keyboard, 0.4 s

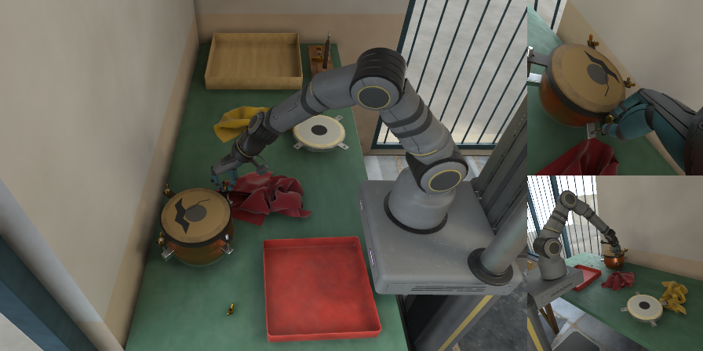R -105 788 704, 0 100 0, -100 0 -5, 5, tips 15 29 105, 17 46 105, 4 47 105. Base. Camera 945, 0 73 69, 100 0 0

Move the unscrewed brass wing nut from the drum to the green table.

> d2 r2 s1 q29 x5 thumb -1 2 -1 index 0 -2 -1
